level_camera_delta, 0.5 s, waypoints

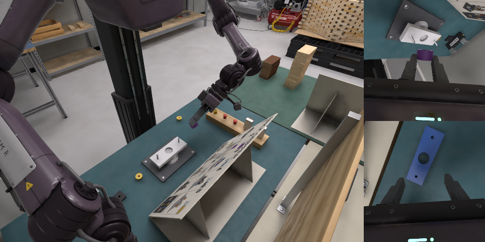R -122 554 65, 5 96 -29, -97 11 20, 75. L 34 494 526, -64 70 -31, -12 -49 -86, 27. Base. Camera 1455, -1 68 73, 100 2 0

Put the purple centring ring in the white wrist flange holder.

R505533464508540506500 L454509479511470530474
